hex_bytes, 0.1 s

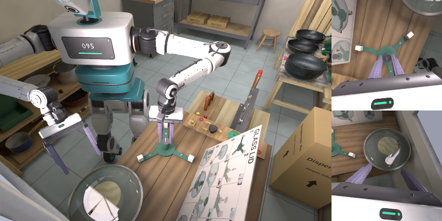R -306 596 333, 36 83 -43, -77 0 -64, 110. L 1 646 462, -2 99 -13, -100 0 10, 31. Base. Camera 716, 0 71 71, 100 0 0

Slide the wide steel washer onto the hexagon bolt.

800800800800800800240800800800800800800A9E800800800
